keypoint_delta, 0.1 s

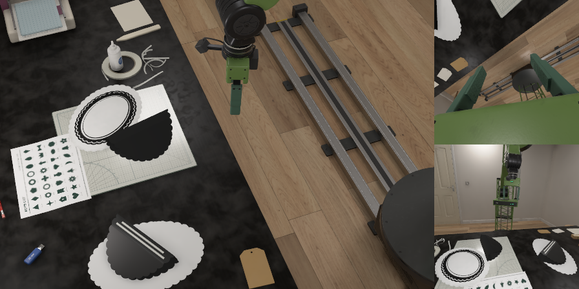R 11 1057 1058, -5 100 1, 2 -1 100, 92. Camera 2088, -2 76 65, 100 3 0

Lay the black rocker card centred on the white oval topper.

R488523533479498544467495464
